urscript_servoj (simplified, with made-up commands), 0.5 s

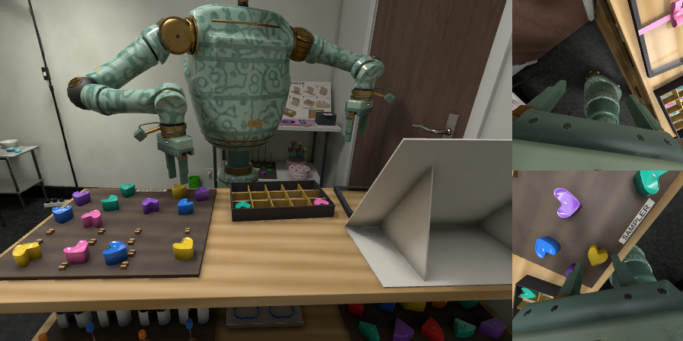R joints -2 60 -20 133 87 -113 -25, 272 -313 67, 1 1 -100, -95 -31 -1, 51. L joints 58 66 -68 126 108 -109 113, 353 286 149, 0 -1 -100, 35 -94 1, 110. Torso joints 417. Base. Camera 985 -452 366, -82 45 -37, 47 88 2
right: servoj([-0.0379, 1.0416, -0.3574, 2.3206, 1.5232, -1.9688, -0.4427])
right: rq_move(137)
left: servoj([1.0162, 1.1455, -1.1811, 2.1954, 1.8807, -1.8955, 1.9686])
left: rq_move(0)
set_torso([0.417])
set_base([0.000, 0.000, 0.0000])

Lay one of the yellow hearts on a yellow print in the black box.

right: servoj([-0.0556, 1.0253, -0.3634, 2.3024, 1.4856, -1.9493, -0.4585])
left: servoj([1.0164, 1.1453, -1.1816, 2.1957, 1.8805, -1.8963, 1.9697])
set_base([0.000, 0.000, -0.0004])
